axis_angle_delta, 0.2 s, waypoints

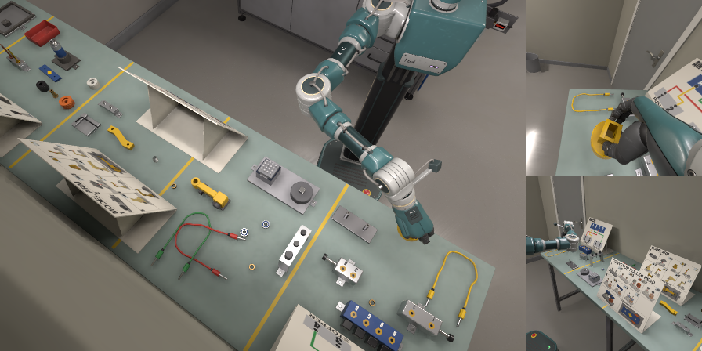R 611 102 206, -23 25 -94, 73 69 0, 33, tips 15 22 124, 24 70 126, 6 70 126, -11 42 56, -22 42 51. Base. Camera 1018 -215 1076, -43 -14 -89, -32 95 0

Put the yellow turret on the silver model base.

position: 0.1 -0.3 0.4; rotation: 0.03 0.02 1.00 3.3; gripper: 1.8; thumb: 0.3 2.0 -0.5; index: -0.1 -1.0 -0.2; middle: -0.1 -1.1 -0.3; ring: 0.0 0.0 0.0; little: 0.1 0.0 0.1
base: 0.0 0.0 0.0
